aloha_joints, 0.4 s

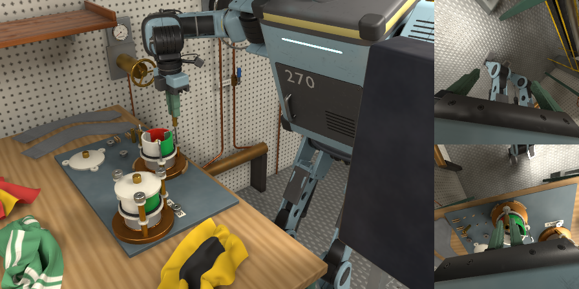R joints 85 73 -60 136 88 -98 -112, 341 -312 978, 0 0 -100, 12 99 0, 13. L joints -25 8 3 137 -156 84 -155, 153 222 708, 8 -29 -95, 37 -88 30, 110. Torso joints 449. Base. Camera 976 542 1487, -59 -63 -51, -72 69 -3
[-0.443, 0.137, 0.048, 2.385, -2.721, 1.462, -2.698, 1.00, 1.478, 1.270, -1.046, 2.366, 1.534, -1.718, -1.961, 0.12, 0.449, 0.000, 0.000, 0.000]

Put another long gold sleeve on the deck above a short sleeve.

[-0.443, 0.137, 0.049, 2.385, -2.721, 1.462, -2.698, 1.00, 1.389, 1.273, -1.096, 2.358, 1.421, -1.637, -1.977, 0.08, 0.449, 0.000, 0.000, 0.000]
